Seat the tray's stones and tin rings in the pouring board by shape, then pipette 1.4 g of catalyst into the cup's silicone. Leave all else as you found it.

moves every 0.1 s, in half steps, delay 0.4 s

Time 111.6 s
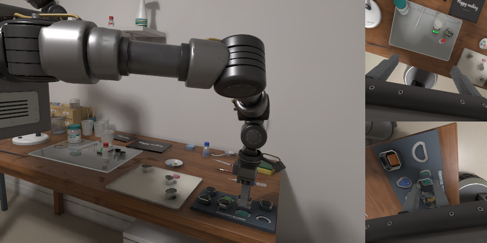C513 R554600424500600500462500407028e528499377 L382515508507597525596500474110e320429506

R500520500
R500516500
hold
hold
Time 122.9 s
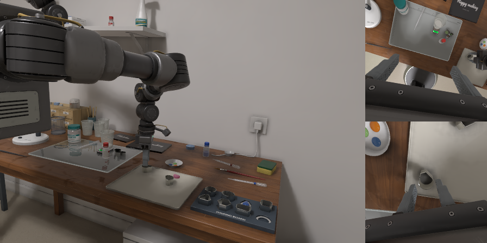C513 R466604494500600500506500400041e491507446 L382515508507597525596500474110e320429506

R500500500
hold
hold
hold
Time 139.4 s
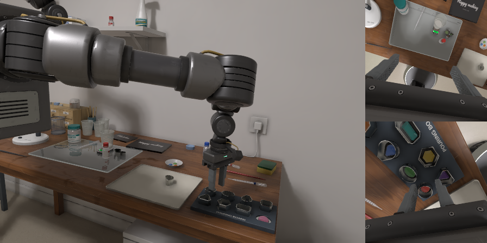C513 R531598444500600500423501436038e527507388 L382515508507597525596500474110e320429506

R399518569499536502500e458510587
R416516556502530501500e462514573
R444510538502520501500e473514547
R472504518
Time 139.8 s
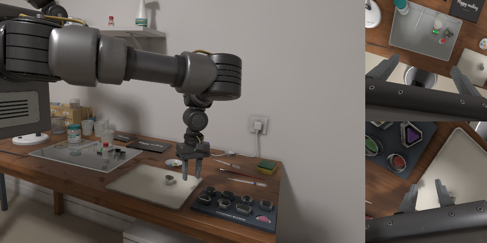C513 R508599460501600500407500464038e520507409 L382515508507597525596500474110e320429506

R492500505500504500500
hold
hold
R503514499
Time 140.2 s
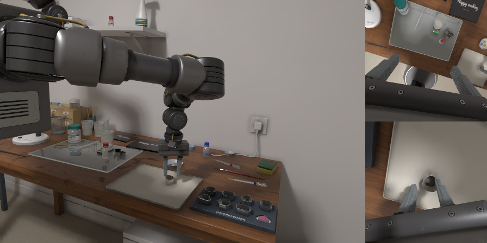C513 R493602470500600500402500482038e515509420 L382515508507597525596500474110e320430506

R502528497500498500500
R502536497
R502532497
hold
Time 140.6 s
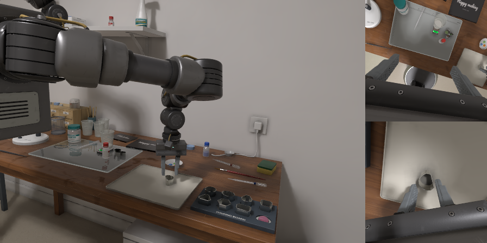C513 R493602471500600500402500482038e515509420 L382515508507597525596500474110e320429506

R498508499
hold
hold
hold
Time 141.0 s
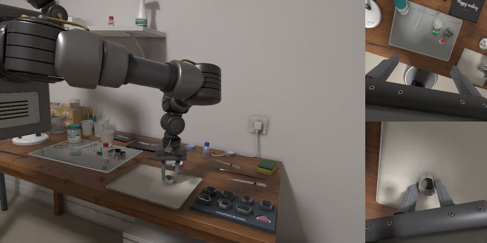C513 R493608470500600500402500482038e514513420 L382515508507597525596500474110e320429506

R502500501500500500497
hold
R500500500
R498500499500500500497
hold
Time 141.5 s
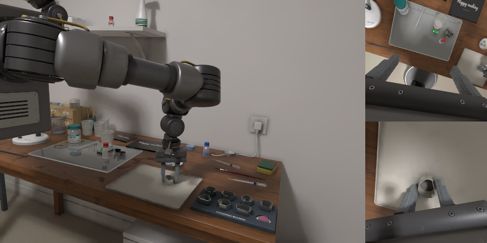C513 R493609470500600500402500482038e514513420 L382515508507597525596500474110e320429506

R500500500500500500497
hold
R500500500500500500497
hold
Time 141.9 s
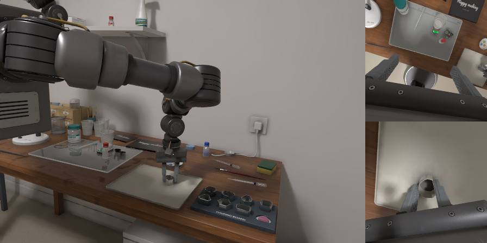C513 R493609470500600500402500482032e514513420 L382515508507597525596500474110e320429506

hold
R500492500
R500480500
R500466500
R500456500
R513456489500494500500
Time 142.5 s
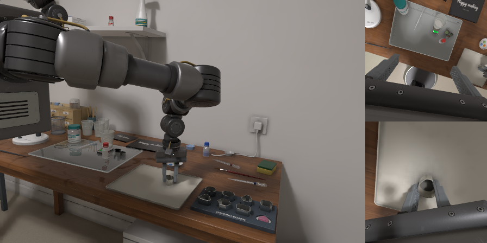C513 R493609470500600500402500482030e514513420 L382515508507597525596500474110e320429506

R536466475500486500500
R566476454499476502500
R590480438499470502500e539472425
R606482427500464500500e540468412
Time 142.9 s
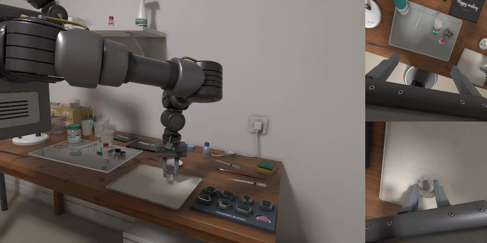C513 R493602470500600500402500481030e515510419 L382515508507597525596500474110e320429506

R611484423500460500500e536470412
R610488424500456500500e529480415
R613492424500454500500e522482418
R611498423500452500500e517484426
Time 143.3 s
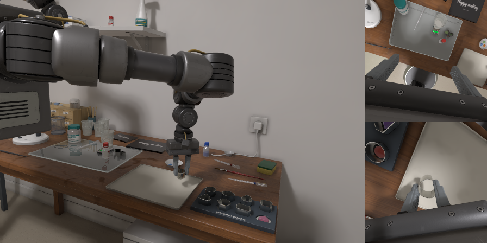C513 R509597459500600500407500463030e522504406 L382515508507597525596500474110e320429506

R613500424501452498500
R611504423501452498500
R612506425501454498500
R610510424500456500500
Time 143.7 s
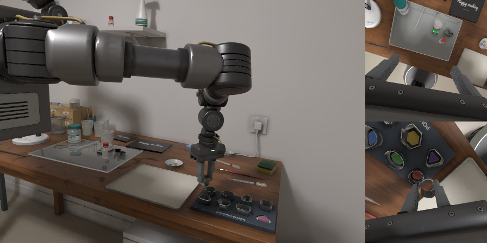C513 R527595447500600500419500441030e526501394 L382515508507597525596500474110e320430506

R610514424500460500500
R599516430498464499500
R581516444499470497500
R555510463499478497500
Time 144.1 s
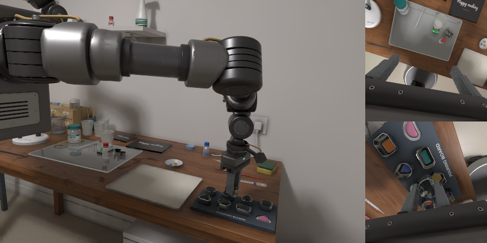C513 R548596432500600500441500420030e528499382 L382515508507597525596500474110e320430506

R528504482
hold
R500500500
hold
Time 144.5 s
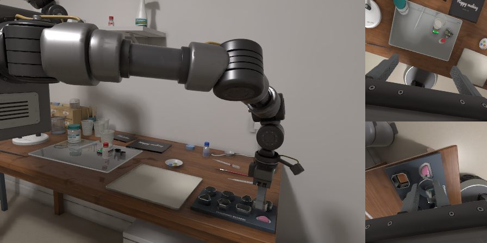C513 R567600419500600500461500408030e528502380 L382515508507597525596500474110e320430506

R500504500
R500518500e499504509
R500532500
R499536502
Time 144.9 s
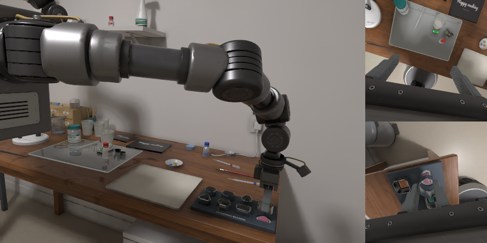C513 R568600418500600500462500407030e528502380 L382515508507597525596500474110e320430506

R500530500
R501522503
R500514500
hold
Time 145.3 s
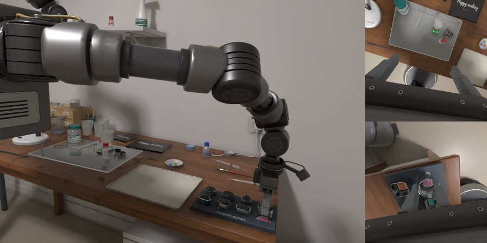C513 R568604418500600499462500407030e528504382 L382515508507597525596500474110e320429506

hold
hold
hold
hold
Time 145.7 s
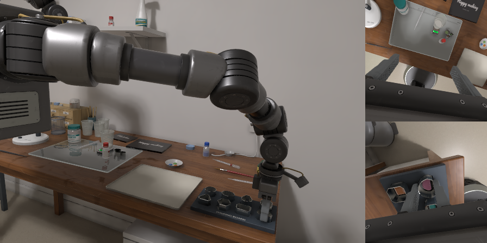C513 R568608419500600500462500407030e528506383 L382515508507597525596500474110e320429506

hold
R501502498
hold
hold
hold
R500502500500500500507
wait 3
R500484500
R500458500
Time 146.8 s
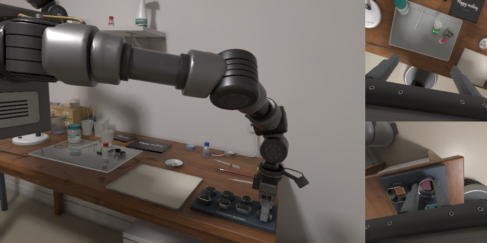C513 R568608419500600500462500407033e528506383 L382515508507597525596500474110e320429506

R500430500
R498416499
R498414499
R500422500
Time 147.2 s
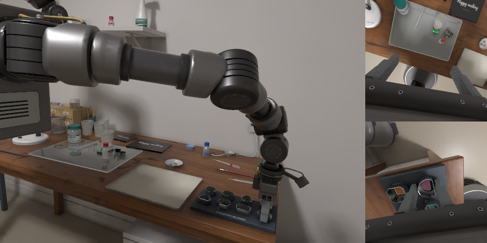C513 R568605419500600500462500407037e528504382 L382515508507597525596500474110e320429506

R500444500
R500472500
hold
hold
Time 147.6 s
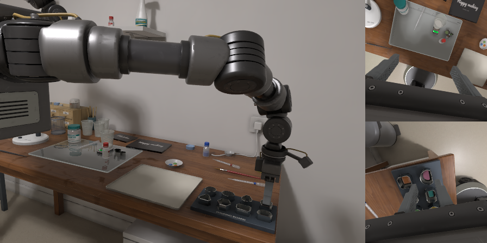C513 R568591418501600500462500407037e528498378 L382515508507597525596500474110e320429506

hold
R480496521500480500509 L503510502500498500460
R457492544501460498500 L509520505497496501460
R434486570499438497500e497476520 L515534509496494500460
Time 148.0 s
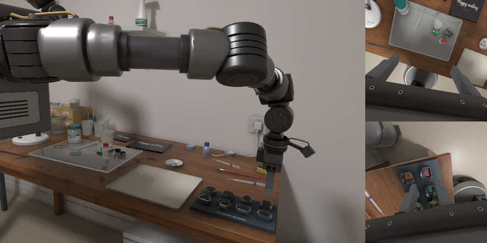C513 R568586418500600500462500407037e528494377 L382515508507597525596500474110e320429506

R422486581500426496500e494470536 L520544513496492500500
R415486589500418496500e492470547 L524552515496490500500
R412486589500418496500e492480547 L527554514494488499500
R412484589500418496500e490482555 L528556512493488500500
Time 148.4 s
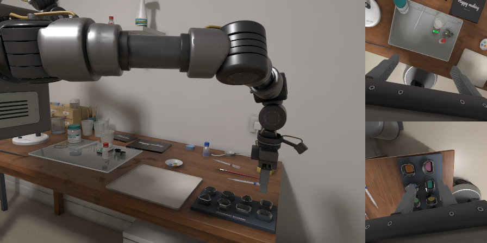C513 R562585425501600500483500401046e528492378 L384518509506597524597500476110e323431508

R414484590502418497500e487482560 L528558512493488500460
R414486590502418497500e483480567 L527558514496488500460
R413486592504418498500e480480567 L527558514494488499460
R411484591504418498500 L527556514494488499473
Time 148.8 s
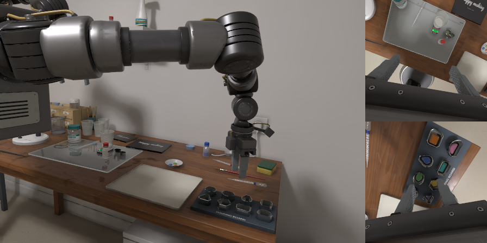C513 R548582440504600501530500404046e527488385 L388527511505598521598499482098e328436511

R411484591503416499500 L527558514493488500500
R411484591503416499500 L527558514496490500500
R411484591504418500500 L527558514494488499500
R411484591506418499500 L528558512494488499500
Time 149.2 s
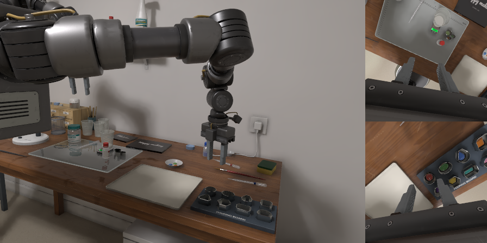C513 R529579459504600505579500439046e523483400 L394539514503599516600499491035e338445517

R410486590507416500500e453478577 L528556512493488500500
R410486590506412501500e446480580 L528556512494490501500
R407488586505410503500 L528556515494488499500
R408496582511410505500 L528558515494488499500
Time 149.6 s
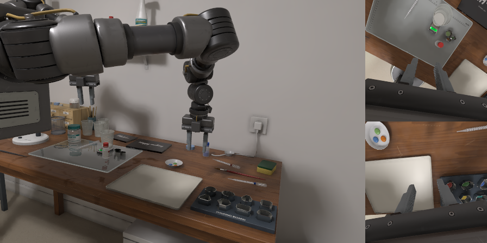C513 R513576477501600509599500488046e517480415 L399550517502599512600498499035e344454521

R406506574520416513500 L528558515494488499500
R397518568537430527500 L528558512494490501500
R387526562550446545500 L530556512496488500500
R380538551557452563500 L530556512496488500500
